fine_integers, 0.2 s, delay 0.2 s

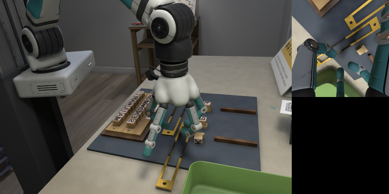R 528 -349 76, 0 0 -100, 96 -28 0, 37, tips 0 -27 132, 111 -36 131, 15 21 130, -15 21 130, -110 -36 131. Base. Camera 523 -822 408, -12 89 -45, 99 8 -10
52820,-34929,7579,-25128,-18827,-64,3664,0,-2706,13202,11080,-3575,13067,1503,2111,13026,-1523,2107,13022,-11022,-3600,13143,0,0,0

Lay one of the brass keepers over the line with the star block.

52743,-35378,5318,-25151,-18838,-49,4641,0,-3125,13221,11286,-3711,12889,1842,2548,13223,-1794,2506,13261,-11263,-3687,12927,-2,5,0
